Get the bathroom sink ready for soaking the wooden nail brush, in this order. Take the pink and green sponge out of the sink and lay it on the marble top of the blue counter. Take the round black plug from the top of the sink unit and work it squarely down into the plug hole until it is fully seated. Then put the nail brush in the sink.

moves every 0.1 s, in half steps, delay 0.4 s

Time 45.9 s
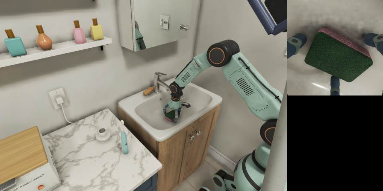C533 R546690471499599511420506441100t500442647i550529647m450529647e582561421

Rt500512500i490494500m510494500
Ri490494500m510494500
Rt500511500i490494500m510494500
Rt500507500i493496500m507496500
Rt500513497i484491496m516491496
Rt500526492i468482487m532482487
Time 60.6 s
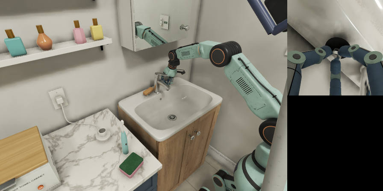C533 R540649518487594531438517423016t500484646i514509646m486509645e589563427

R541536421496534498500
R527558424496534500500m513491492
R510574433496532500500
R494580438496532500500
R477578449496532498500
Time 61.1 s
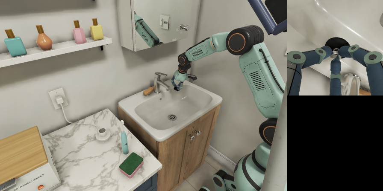C533 R556648497495594533419516443016t500485646i514509646m487509646e597545412

R463574460498530500500t500509496i489492494m508494496
R464556476498522500500t500511495i488491493m510493495
R473538486498514500500t500509496i489492494m508494496
R486516493
R496504498t500510495
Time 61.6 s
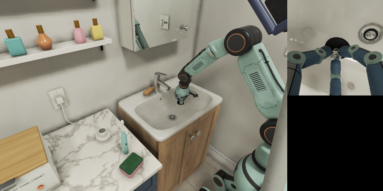C533 R558667479505595530406515470016t500485646i514509646m487509645e592546411

hold
hold
R490510493498500502500
R479522485496502502500
R469530482496500500500
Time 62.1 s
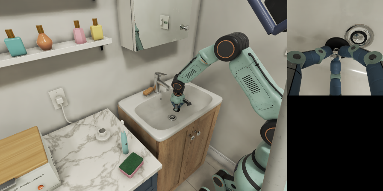C533 R552676475509595529403515481016t500485646i514509646m486509646e586552414

R467534480496500500500
R475536484496500502500
R485534491
R496528496
R500522500
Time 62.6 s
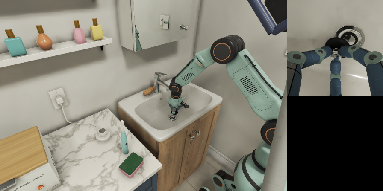C533 R547681472508596526403514481016t500485646i514509646m486509646e583555414

R500518500
R500516500
R500518500i488492493m509494495
R500522500498500500500t500512494i487491492m511494494
R500526500t500514493i486491492m513493493
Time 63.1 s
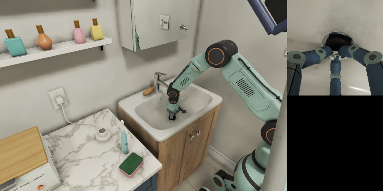C533 R545689470507597525403512481016t500485646i514509646m486509646e579560417

R500526500
R500524502t500513494i487492494m515492492
hold
hold
R502514502t500507497i494496498m508496497
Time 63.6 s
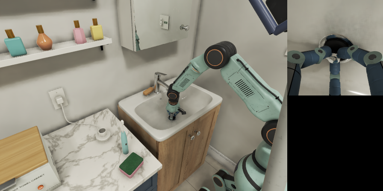C533 R544691470507597525403512481014t500484646i511507643m485508645e578562418

R502506502t500501500i499500500m501500500
R502502504t500498500i502501500m498501500
R502498504t500496500i504502500m497502500
R500496502t500488499i511506501m491506500
R500494502t500485500i518510503m487508501
R500492500i518510503m490507501
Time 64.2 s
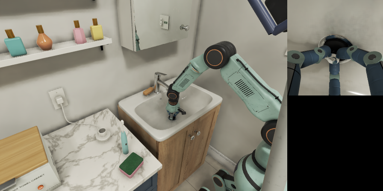C533 R544691470507597524403512480016t500483647i511507643m484508646e578562417

R500488500i517509503
R500484498t500499500i514507502
R500478496i501500501
R498476494i496498500
R498478494i494497500
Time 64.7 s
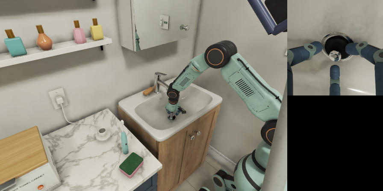C533 R545689470507597524403512480048t500468646i527516646m472516646e578561417

R500484496
R500490498
R500496498
hold
R500500500
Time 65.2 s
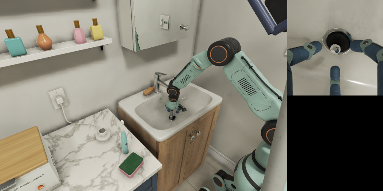C533 R544684469507597524403512480051t500467646i530517647m472516646e580557415

hold
R500498498t500494500i505503500m495503500
R496486492500502502500
R491468485500506504500
R485446477500510506500
R476430471501512510500
R466420476501516512500
